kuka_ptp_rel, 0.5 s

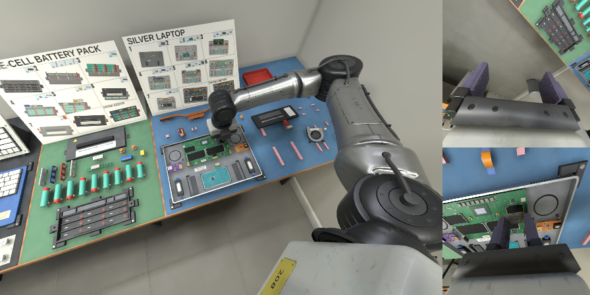R joints 73 63 -88 119 77 -82 86, 428 -302 54, -1 1 -100, -49 -87 0, 29. L joints 125 60 -112 93 108 -98 31, 511 403 334, 0 0 -100, 0 -100 0, 94. Torso joints 300. Base. Head -48 62. Camera 203 -48 610, 31 -35 -88, -74 -67 0

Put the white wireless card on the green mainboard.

R: PTP_REL {A1 -0.74, A2 -0.24, A3 -0.36, A4 -0.48, A5 -0.71, A6 0.52, A7 -0.06}
R: GRIP(25.4)
L: PTP_REL {A1 0.01, A2 0.03, A3 0.00, A4 0.06, A5 0.00, A6 -0.01, A7 0.03}
